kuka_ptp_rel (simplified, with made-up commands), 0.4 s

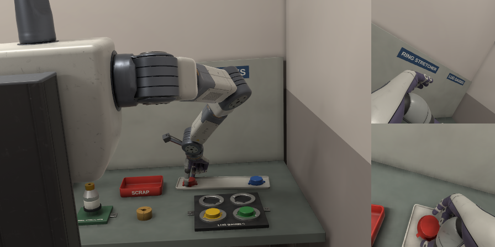R joints 75 34 -122 65 -141 26 -75, 681 -267 25, 8 23 -97, 94 -34 0, 38, tips 15 11 124, 15 83 126, 6 43 74, -10 40 66, -22 39 60. L joints 24 18 -12 94 90 -43 10, 617 67 346, 5 -98 -20, -94 3 -34, 96, tips 15 12 123, 21 -106 124, 4 -106 125, -13 -107 122, -28 -104 102. Torso joints 807. Base. Camera -833 -310 654, 96 3 -26, 1 -100 -6

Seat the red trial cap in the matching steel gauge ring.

R: PTP_REL {A1 0.01, A2 0.04, A3 0.03, A4 0.08, A5 -0.08, A6 0.04, A7 0.05}
R: GRIP(19.4)
R: SET_thumb({thumb_x 0.5, thumb_y 10.2, thumb_z 0.1})
R: SET_index({index_x 0.0, index_y -12.4, index_z -0.5})
L: PTP_REL {A1 -0.03, A2 0.02, A3 0.01, A4 0.06, A5 -0.01, A6 0.01, A7 0.03}
